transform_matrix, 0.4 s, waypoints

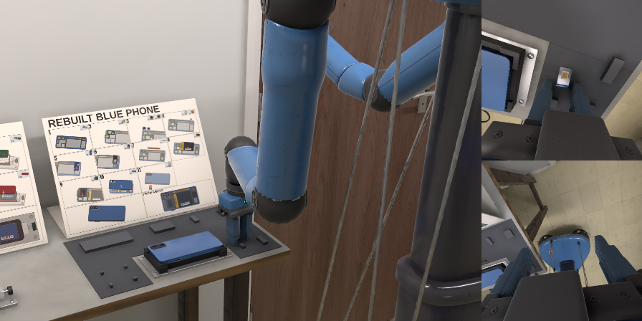R 634 -67 255, 0 0 -100, 0 -100 0, 94. L 433 161 13, 0 0 -100, 31 -95 0, 29. Base. Camera -828 669 764, 86 -35 -37, -36 -93 3
right matrix: 1.000 0.000 -0.001 0.634 0.000 -1.000 0.000 -0.067 -0.001 0.000 -1.000 0.255; gripper: 0.094
left matrix: 0.950 0.313 0.000 0.433 0.313 -0.950 0.002 0.161 0.001 -0.002 -1.000 0.013; gripper: 0.029
base: 0.000 0.000 0.000

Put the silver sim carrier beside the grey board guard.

right matrix: 1.000 0.000 0.000 0.634 0.000 -1.000 0.000 -0.067 0.000 0.000 -1.000 0.255
left matrix: 0.950 0.313 0.001 0.433 0.313 -0.950 0.002 0.161 0.001 -0.001 -1.000 0.013; gripper: 0.010
